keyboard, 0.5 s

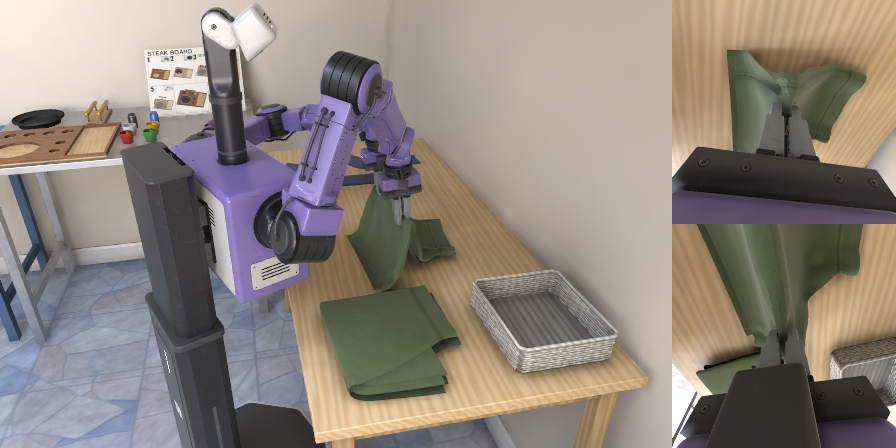R 150 653 1194, 10 99 2, 97 -10 20, 10. L 115 654 1368, 11 99 2, 97 -11 20, 8. Base. Camera 815, -1 49 87, 100 2 0

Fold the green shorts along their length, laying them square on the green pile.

R> d10 r59 w2 i3 q6 l12 x4 L> a10 r60 s4 i3 q6 l12 x3
